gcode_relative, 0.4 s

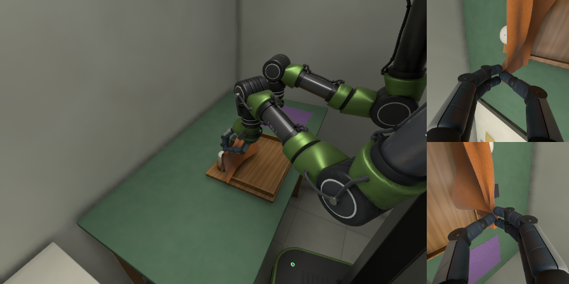R 436 -297 974, 58 -11 -81, 79 -16 59, 0, tips 0 -12 144, 12 1 146, -12 0 146. L 476 -105 973, 58 -10 -81, -79 16 -59, 0, tips 0 12 144, 12 -1 146, -12 -1 145. Base. Camera 285 469 1467, 31 -73 -61, -93 -35 -5

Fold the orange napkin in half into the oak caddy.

T1 G91 G1 X-20.7 Y-39.4 Z-38.3 A1.2 B5.3 C0.3 S0.0
T2 G91 G1 X-21.4 Y-39.5 Z-37.8 A0.9 B5.2 C0.3 S0.2
